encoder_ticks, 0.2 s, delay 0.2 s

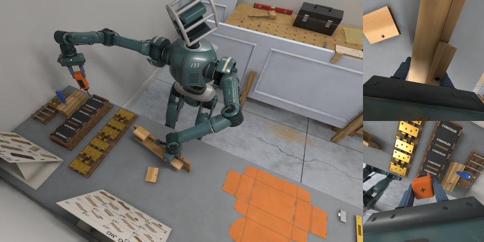R joints 118 76 -92 81 -83 109 151, 428 -503 343, 13 8 -99, 59 -81 1, 42. L joints 97 25 -119 84 -80 65 135, 512 135 62, 0 0 -100, -99 17 0, 58. Torso joints 414. Base. Camera 929 385 1067, -54 -26 -80, -46 89 2
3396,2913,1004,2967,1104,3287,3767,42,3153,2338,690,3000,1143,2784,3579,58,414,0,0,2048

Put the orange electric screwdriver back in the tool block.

3386,2914,1017,2756,1009,3276,3697,32,3153,2338,689,3000,1142,2783,3581,18,414,0,0,2048
